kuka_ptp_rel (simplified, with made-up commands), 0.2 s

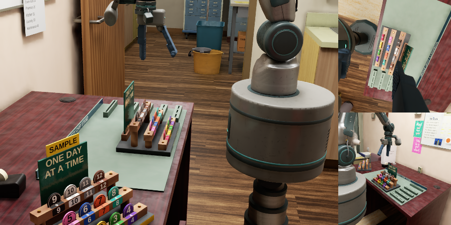R joints -21 11 118 0 51 101, 438 157 307, 0 1 -100, 99 17 0, 85. Torso joints 194. Base. Camera -34 1436 616, 27 -90 -35, -95 -30 3

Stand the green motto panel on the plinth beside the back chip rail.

END
